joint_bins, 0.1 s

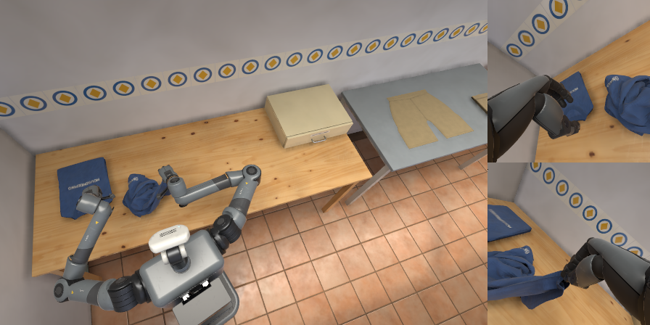R joints 53 71 -58 144 29 -85 86, 511 -116 1099, 25 0 -97, 97 -2 25, 0, tips 14 43 123, 23 45 123, 6 53 124, -13 47 121. L joints 36 52 -25 124 42 -95 51, 571 196 1096, 1 1 -100, -100 0 -1, 40, tips 17 -19 123, 26 -75 125, 6 -75 124, -15 -75 121. Torso joints 696. Base. Camera -167 -30 2379, 37 -33 -87, -55 -83 8

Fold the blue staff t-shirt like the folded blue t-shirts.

129 132 135 128 134 130 126 0 128 128 128 128 128 128 128 128 128 128 128 128 128 128 128 128 128 128 128 106 128 128 128 128 128 128 128 128 128 128 128 128 128 128 128 128
